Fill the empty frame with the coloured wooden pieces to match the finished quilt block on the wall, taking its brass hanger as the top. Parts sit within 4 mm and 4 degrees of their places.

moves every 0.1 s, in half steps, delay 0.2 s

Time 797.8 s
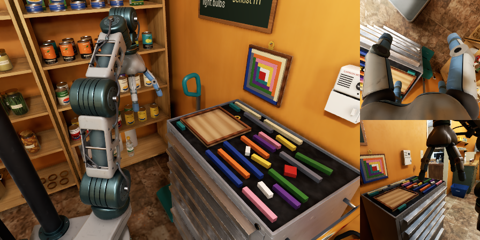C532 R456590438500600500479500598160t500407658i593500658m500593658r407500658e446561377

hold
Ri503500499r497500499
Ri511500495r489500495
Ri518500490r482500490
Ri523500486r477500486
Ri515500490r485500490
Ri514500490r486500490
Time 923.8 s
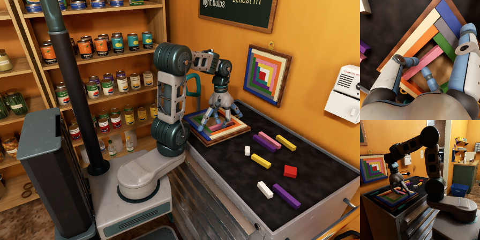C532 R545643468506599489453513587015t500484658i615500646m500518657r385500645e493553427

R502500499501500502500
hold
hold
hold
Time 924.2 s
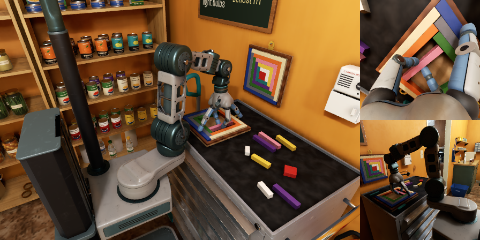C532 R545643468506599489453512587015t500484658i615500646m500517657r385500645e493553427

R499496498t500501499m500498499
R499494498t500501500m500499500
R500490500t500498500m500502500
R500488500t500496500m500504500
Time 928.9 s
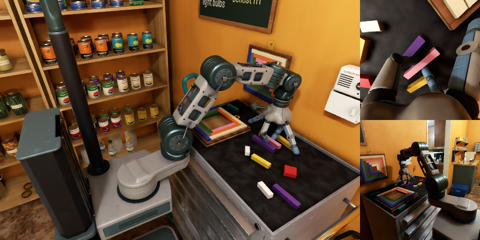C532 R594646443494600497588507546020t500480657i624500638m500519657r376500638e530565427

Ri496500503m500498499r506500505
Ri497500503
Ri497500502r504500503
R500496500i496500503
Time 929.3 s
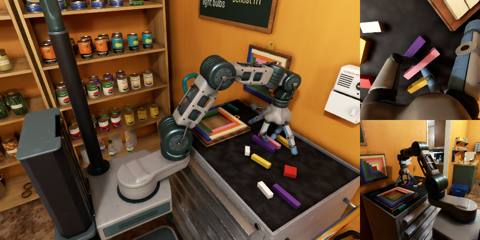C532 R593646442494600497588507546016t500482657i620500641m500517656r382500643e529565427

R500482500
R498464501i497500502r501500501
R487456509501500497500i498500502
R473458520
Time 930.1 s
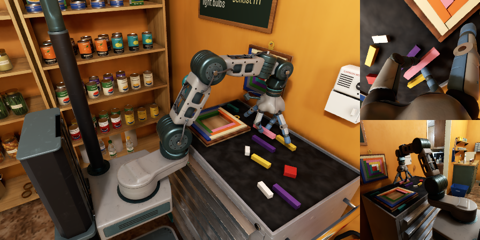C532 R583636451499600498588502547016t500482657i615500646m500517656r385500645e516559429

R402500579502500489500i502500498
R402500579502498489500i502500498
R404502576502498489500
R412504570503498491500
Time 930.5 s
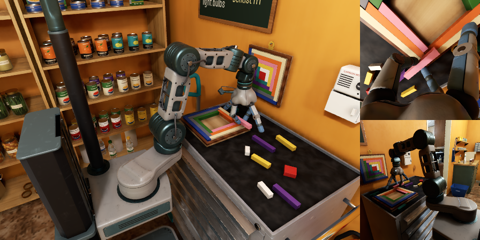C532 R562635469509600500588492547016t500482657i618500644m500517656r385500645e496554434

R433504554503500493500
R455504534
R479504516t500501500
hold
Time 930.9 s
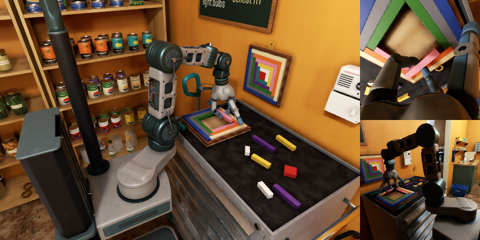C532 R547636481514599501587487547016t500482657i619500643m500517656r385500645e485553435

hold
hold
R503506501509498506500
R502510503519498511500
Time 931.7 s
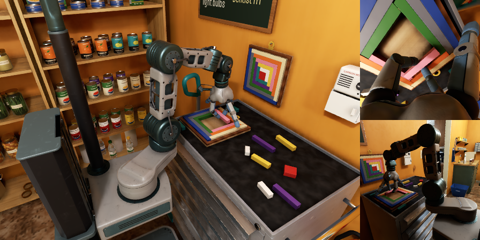C532 R547639482509599510587488547016t500482657i619500643m500517656r385500645e486553433

R504500495
R501504497
R498512501496500498500
R499520503492500496500
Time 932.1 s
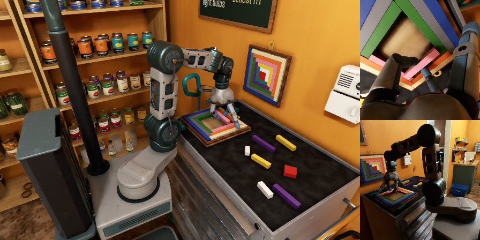C532 R547639481509599510587487547016t500482657i619500643m500517656r385500645e487553433

R498518504
R498512501496500498500
hold
R500502500499500498500
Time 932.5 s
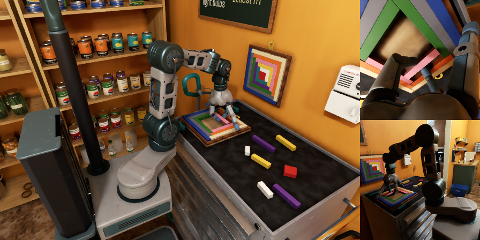C532 R547643482511599507587488547016t500482657i619500643m500517656r385500645e487553435

Rt500501499
hold
Rm500499500
R500496500t500500501m500499500
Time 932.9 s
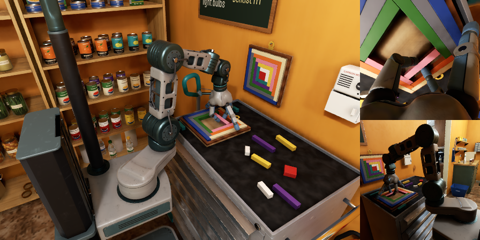C532 R547643481511599506587487547016t500482656i619500643m500517656r385500645e487553435

R500494500t500499501m500501500
R500490500t500496501m500503500
R500486500500502500500t500496500m500504500
R504488502i502500498m500504500r497500497
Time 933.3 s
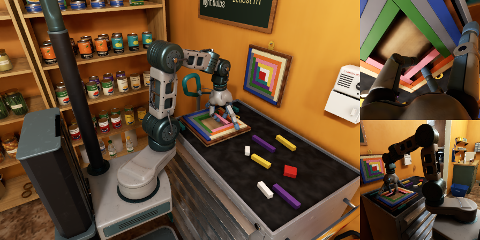C532 R547642481511599506587487547017t500481657i619500643m500518657r385500645e487553435

R509494506t500498500i504500497m500503501r494500495
R518500510i504500496m500502501r493500495
R528502513m500502501r495500496
R529500515i502500498r497500497
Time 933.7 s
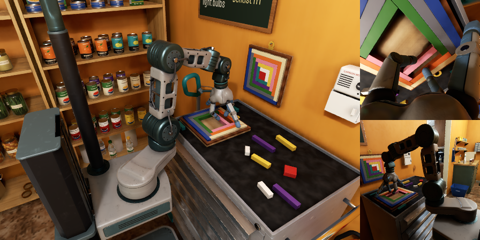C532 R549640483511599506587487547026t500477657i622500640m500522657r380500641e488554436

R526500514m500501500
R515502509
hold
R502500499502500499500
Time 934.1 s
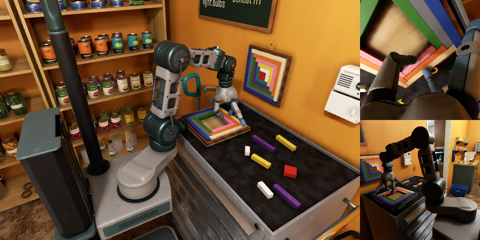C532 R554641485511599505588488547028t500476658i623500639m500523658r376500639e493555439

hold
hold
R496500498
R495496496
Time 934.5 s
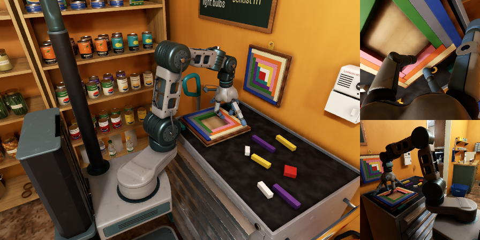C532 R554641485512599506587487547028t500476658i623500639m500523658r376500639e493555438

R499484491
R510474482498498501500
R533476452498498504500
R554484421497498507500i501500499
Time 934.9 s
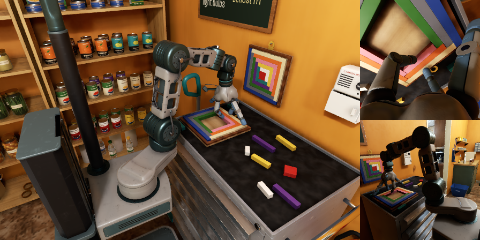C532 R554637483511599506587487547028t500477657i623500639m500523658r376500639e492554437

R569492402496498508500
R570498396496496508500
R572500395496496508500
R572502395496496508500
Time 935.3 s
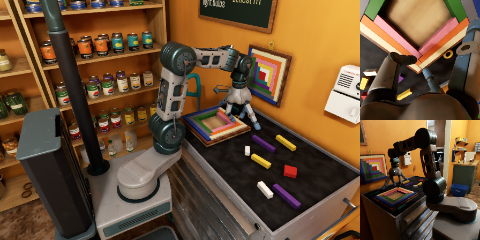C532 R567635464506600503587493549028t500477657i624500638m500523658r376500639e500554430

R570510399496496508500
R564520408496498505500
R547526433497500502500
R528524460498500501500
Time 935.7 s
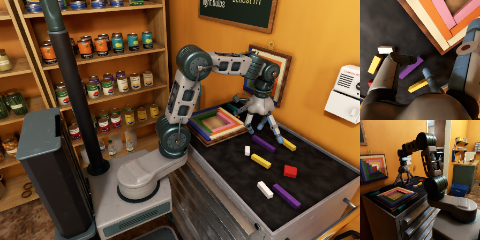C532 R581637442501600501586499552028t500477657i624500638m500523658r376500639e513556423

R512514482
R504506495
hold
hold
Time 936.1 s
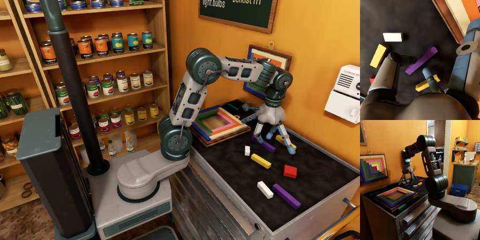C532 R585641437500600500585500552028t500477657i624500638m500523658r376500639e517558422

hold
hold
R498510501t500505500m500495500
R498520501
R500522500t500505500m500495500
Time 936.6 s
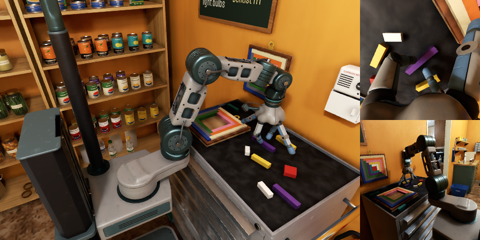C532 R585641437500600500586500552027t500477657i624500638m500523658r376500639e517558422

R500516500t500505500m500495500
R500508500t500503499i499500501m500496498r501500501
Ri497500502m500496498r502500502
Rt500503499i496500503m500495498r503500503
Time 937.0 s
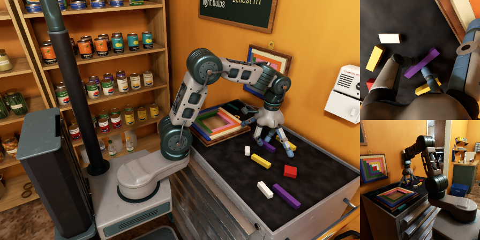C532 R585645437500600500586500552016t500483658i624500638m500518658r376500639e518558422

Ri496500504m500496499r503500503
Ri495500504
Ri495500504
hold
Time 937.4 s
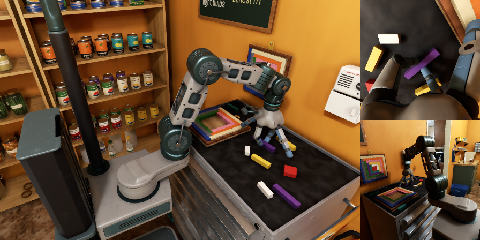C532 R585645437500600500586500552015t500484658i622500640m500517658r379500641e518558422

Ri494500505r501500501
R500498500
R500480500
R497462502499496498500
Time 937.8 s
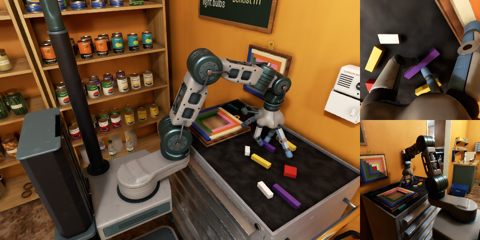C532 R585645437500600501586500552015t500484658i620500642m500517658r381500642e518558422

R481456518499482498500e471492510
R458460538501462497500
R430476561502438496500
R413490575503420493500
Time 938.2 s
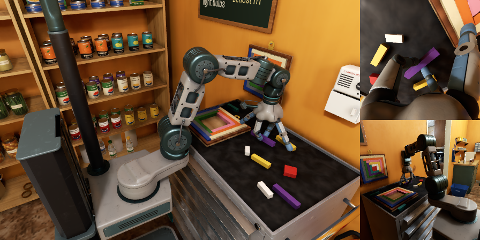C532 R581637441501600501578499563015t500484658i615500646m500517658r381500643e512556423

R405496582503414493500
R402498584504412495500
R403500581508412497500
R404500580509412499500
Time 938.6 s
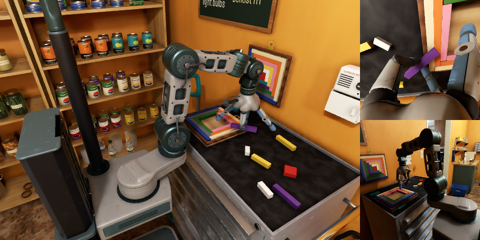C532 R561635458505600505526494596015t500484658i615500646m500517658r381500643e496553424

R404502583507414500500
R406502583507422500500
R426504566506446501500
R451504542504470502500
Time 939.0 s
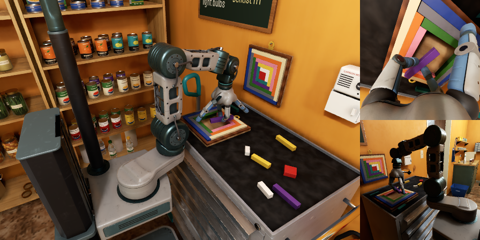C532 R541636476501599512465489593015t500484658i615500646m500517658r381500643e487553423

R477502520501488502500
R493500507
hold
hold
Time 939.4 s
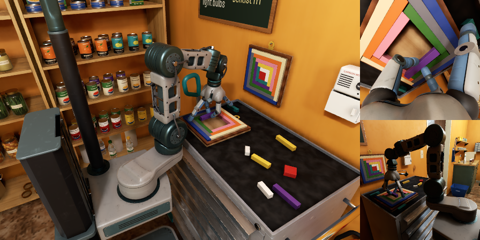C532 R534636482498599513452488587015t500484658i615500646m500517658r381500643e486553424

hold
hold
R504504499502500499500
R507510500
R504512499
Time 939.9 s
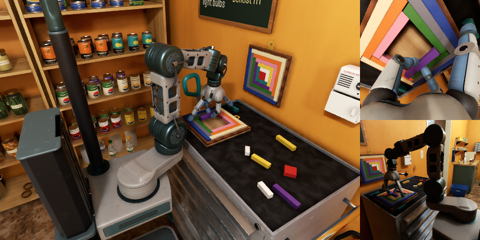C532 R534636482498599513452488587015t500484658i615500646m500517658r381500643e487553424

R500510500
R496506498
R495502496
R496500498
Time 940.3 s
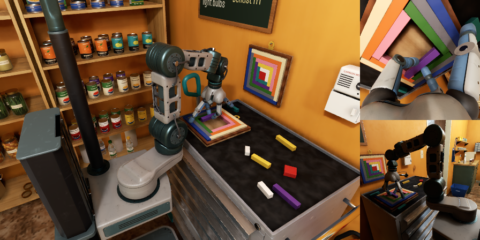C532 R535639482499599514452487587015t500484658i615500646m500517658r381500643e487553424

R498502501
R501512502498500504500
R503520501497500507500
R503520501497500507500
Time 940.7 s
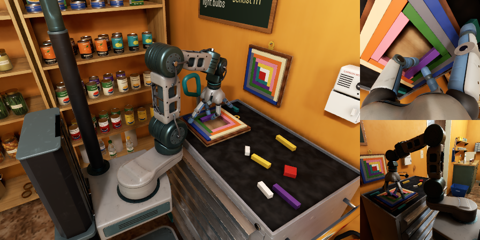C532 R534639482498599514452487587015t500484658i615500646m500517658r381500643e488553425

R503512501498500504500
hold
R500502500
hold
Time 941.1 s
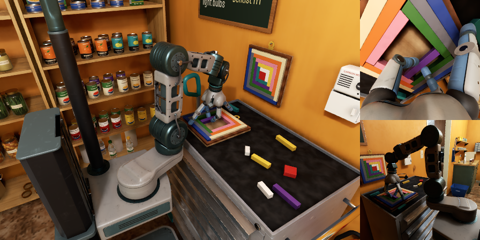C532 R535643482494599512453487587015t500484658i615500646m500517658r381500643e491553427

hold
R500498500t500502499m500497498
R500496500t500501500m500499500
R500490500t500499500m500501500
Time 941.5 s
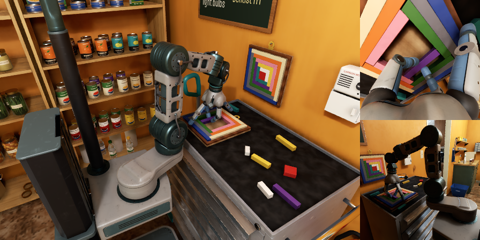C532 R535643482494599511453487587015t500484658i615500646m500517658r381500643e490553427

R500488500t500497500m500503500
R498490504498498501500t500495500m500505500
R496496508t500493500i504500497m500506500r498500498
R489500519t500495500i506500495m500504500r496500497
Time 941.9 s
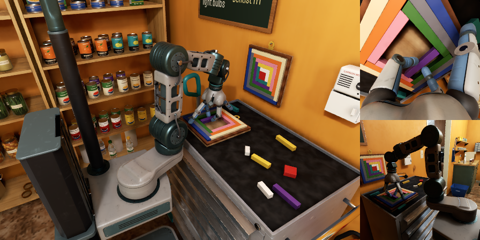C532 R534641482494599511452488587020t500481658i615500646m500520658r381500643e490553427

R484500527i507500494r496500496
R483500528i505500495m500501500
R486502526i504500497r498500498
R491500515t500501500
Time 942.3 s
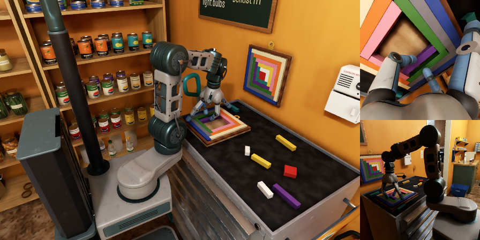C532 R532641487494599511452488587029t500476658i622500640m500524658r377500640e490553429

Rr499500499
Rt500502499
hold
hold
R501500497t500502499
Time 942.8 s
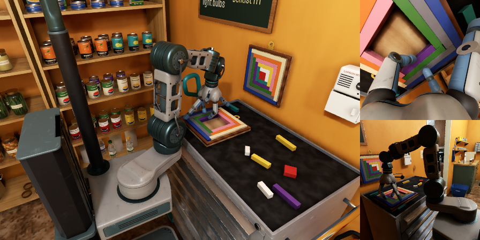C532 R531641489494599511452488587029t500475658i624500638m500523658r376500638e490553430

R504496492t500502499
R507484486500504500500t500502499
R511474476500510500500e486498486
R523476444500522500500t500499501e480498473
R539484410497534499500t500499501
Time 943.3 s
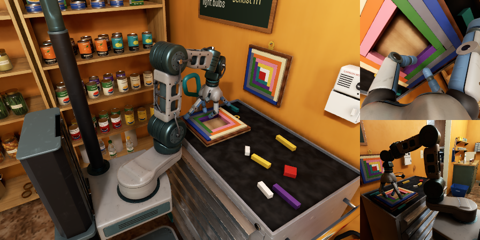C532 R532638486494599511455488588027t500478657i624500638m500523658r376500638e489553428

R549492386496544501500
R551498382496546501500
R551500382494548499500
R550500380494548499500
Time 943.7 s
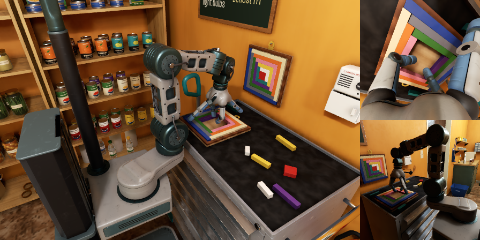C532 R541636464498599511482489598028t500476658i624500638m500524658r376500638e485553419

R550500380496546501500
R553500381496546501500
R554500383494548502500
R551500382494548502500
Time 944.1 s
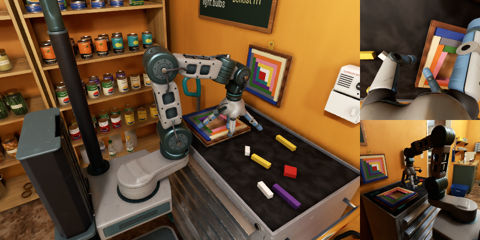C532 R552636438501600508517492598028t500476658i624500638m500524658r376500638e485553414

R551500382496546501500
R551500382496546501500
R551500382494546502500
R553500384494548502500
